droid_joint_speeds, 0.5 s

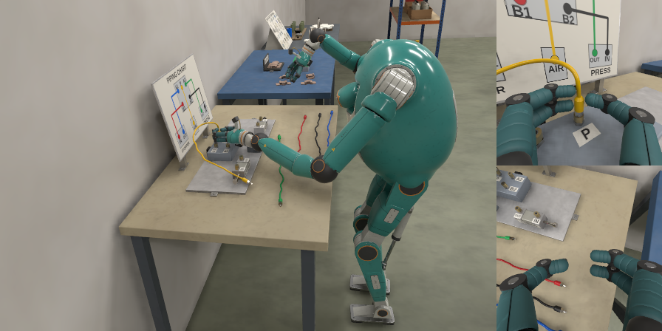R joints 19 64 20 128 72 -93 104, 428 -359 1025, 55 19 -81, 34 -94 1, 28, tips 0 -23 130, 12 22 131, -12 22 131. L joints 44 26 -32 83 2 -12 125, 678 52 941, 86 -51 -4, -51 -86 -4, 13, tips 0 16 129, 12 -13 130, -12 -15 130. Torso joints 473. Base. Camera 179 1526 1604, 22 -85 -48, -97 -21 -8

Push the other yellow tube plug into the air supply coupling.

[0.00, 0.00, 0.00, 0.00, 0.00, 0.00, 0.00, 0.78, 0.000, 0.000, 0.000, 0.000, 0.000, 0.000, 0.000, 0.000, 0.000, -0.01, 0.01, 0.00, 0.01, 0.00, 0.01, 0.00, 0.78, 0.000, 0.000, -0.002, 0.000, -0.001, 0.001, 0.000, -0.001, 0.000, -0.001, 0.000, 0.000, 0.000]
